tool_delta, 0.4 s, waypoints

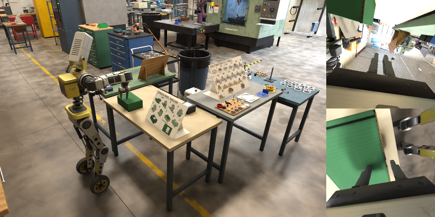R -397 1015 2069, -11 99 -8, -81 -14 -57, 54. L -544 961 2194, 81 2 58, -58 3 81, 14. Base. Camera 1120, 0 48 88, 100 0 0

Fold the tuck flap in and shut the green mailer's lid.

R501500499502500500499 L501503501500500500500 B500500500
